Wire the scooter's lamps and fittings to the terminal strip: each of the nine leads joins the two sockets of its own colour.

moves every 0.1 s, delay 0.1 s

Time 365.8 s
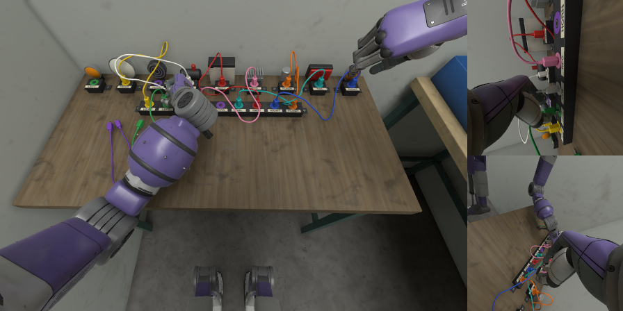C563 R561561325496591541401501486014t515527624i515568626m506543574r490540566e624527250 L450610355418552524474504404001t515464624i516440625m507455563r490457556e440597261 E500562

hold
Lt503482493
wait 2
Lt504473488i505528487
L500503498t505467483i507533482
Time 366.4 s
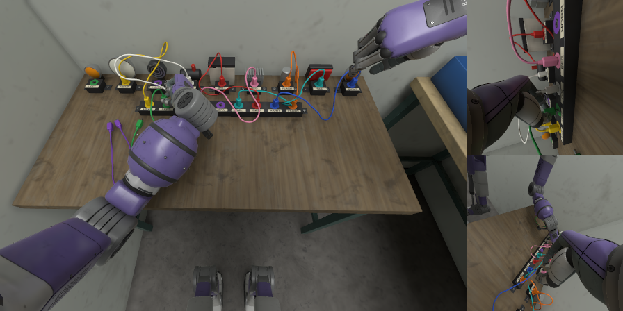C563 R561561325496591541401501486014t515527624i515568626m506543574r490540566e624527250 L450610355418552524474504404001t514464624i516440625m507455563r490457556e440597261 E500562

L500504498501500499500i507534482
L499506498501500498500
L499507497501501497500
L499508497502501497500
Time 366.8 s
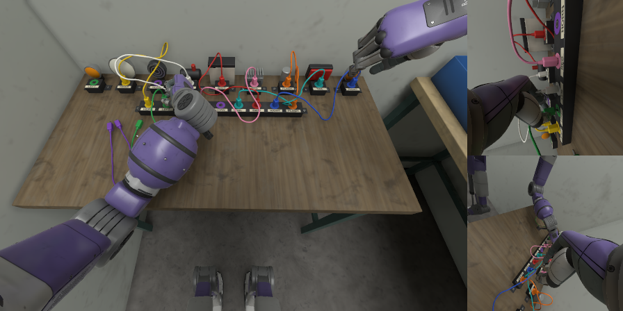C563 R561561325496591541401501486014t515527624i515568626m506543574r490540566e624527250 L450610355419553525474506404000t514462623i516440625m507455563r490457556e440597260 E500562

L498509497502500497500
L498509497501500497500
L498511496500500497500t507468484i508536481
L497512495500500497500
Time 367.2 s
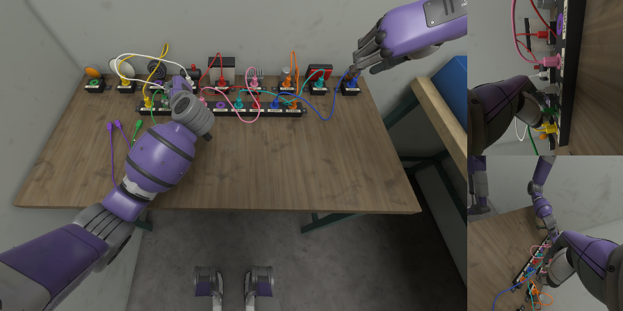C562 R561561325495591541401501486014t515527624i515568626m506543574r490540566e624527250 L450611355422556528474511404000t512461623i515440625m507455563r490457556e439598258 E500562

L497512495501500497500
L496513495
L496513496499500499500
L497512496
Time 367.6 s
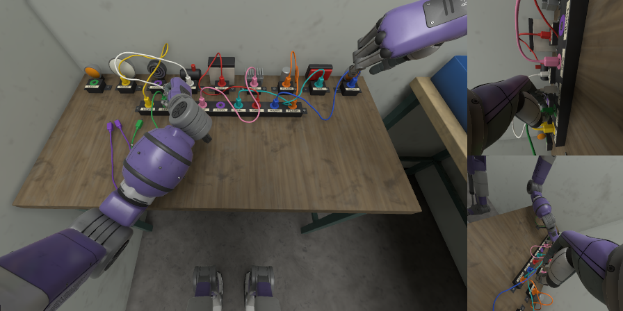C562 R561561325495591541401501486014t515527624i515568626m506543574r490540566e624527250 L450612354424558530474516405000t511460622i515438626m507455563r490457556e438599256 E500562

hold
hold
hold
L498511497t510468483i509540478
Lt510467482i509541477
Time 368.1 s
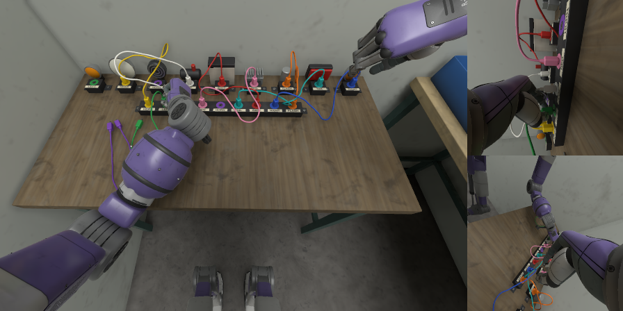C562 R561561325495591541401501486014t515527624i515568626m506543574r490540566e624527250 L450612354425558531474517405000t510459622i515438626m507455563r490457556e438599255 E500562

L498513496498500499500
L497514494499500498500
L497511495500500498500
hold
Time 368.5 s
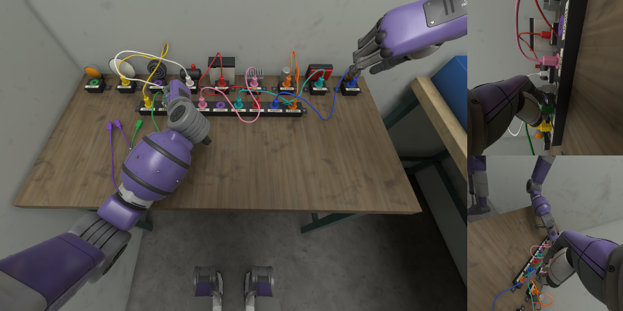C563 R561561325495591541401501486014t515527624i515568626m506543574r490540566e624527250 L450613353426559532475519405000t510456621i515435626m507455563r490457556e437599254 E500562

hold
L498510497497500501500
hold
hold
